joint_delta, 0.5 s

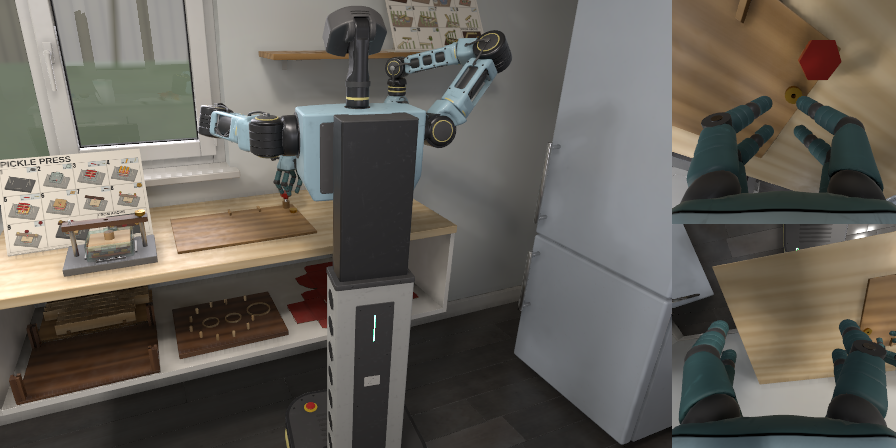R joints -6 136 28 126 -43 76 135, 348 -220 317, 0 0 -100, 0 100 0, 112, tips 19 -66 131, 19 66 131, -19 66 131, -19 -66 131. L joints 92 35 -104 95 -89 78 8, 483 126 102, -1 1 -100, 62 -79 -1, 24, tips 19 20 131, 19 -20 131, -19 -20 131, -19 20 131. Torso joints 752. Base. Camera -1174 353 656, 90 -22 -38, -23 -97 1

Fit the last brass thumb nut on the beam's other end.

R500499499500500500499500m500500500r500500500 L454458485451466453507501t500499500i500500500m500500500r500500500 B500500500
